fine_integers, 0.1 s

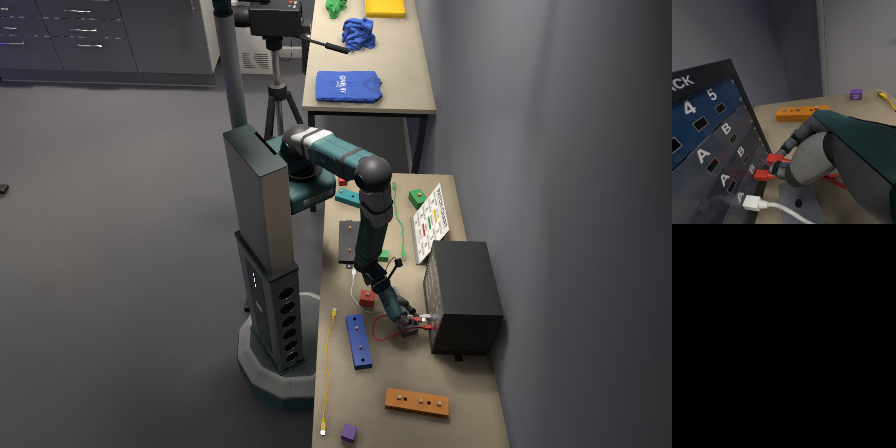R 144 -530 90, 61 -53 -59, -68 -73 -6, 1, tips 16 35 124, 16 57 125, 7 45 63. Base. Camera -560 -1088 1423, 39 56 -73, 83 -56 2
14374,-52979,9003,23760,-9831,12398,96,1590,3483,12359,1631,5697,12529,667,4460,6282,0,0,0

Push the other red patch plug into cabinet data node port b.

14471,-52978,9001,23777,-9761,12363,0,1938,6377,11060,2194,2663,10940,665,4467,6281,-10,0,-1
